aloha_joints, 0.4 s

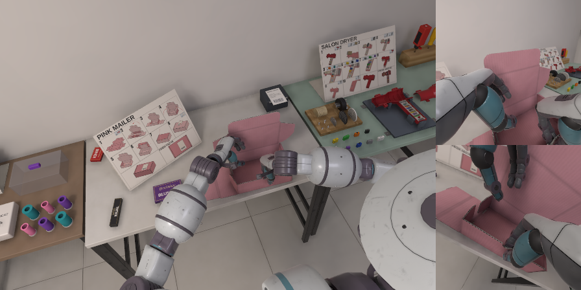R joints 62 30 -66 113 25 -93 72, 628 -9 916, -8 1 -100, 99 -9 -8, 0, tips 21 47 153, 29 64 154, 6 64 154. L joints 55 47 -48 108 59 -40 36, 715 79 1026, 9 -55 -83, -91 29 -28, 45, tips 21 -25 153, 30 -91 154, 6 -90 155. Torso joints 535. Base. Camera -27 309 2029, 63 -12 -77, -31 -94 -11
[0.964, 0.827, -0.839, 1.891, 1.028, -0.697, 0.624, 0.38, 0.021, -0.025, 0.153, 0.030, -0.091, 0.154, 0.006, -0.090, 0.155, 1.089, 0.528, -1.154, 1.967, 0.445, -1.625, 1.252, 0.00, 0.021, 0.047, 0.153, 0.029, 0.064, 0.154, 0.006, 0.064, 0.154, 0.535, 0.000, 0.000, 0.000]

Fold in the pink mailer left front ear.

[1.048, 0.741, -0.856, 1.750, 1.082, -0.710, 0.536, 0.38, 0.021, -0.025, 0.153, 0.030, -0.091, 0.154, 0.006, -0.090, 0.155, 1.083, 0.527, -1.159, 1.960, 0.443, -1.618, 1.252, 0.00, 0.025, 0.078, 0.139, 0.028, 0.043, 0.144, 0.006, 0.055, 0.149, 0.534, 0.000, 0.000, 0.000]
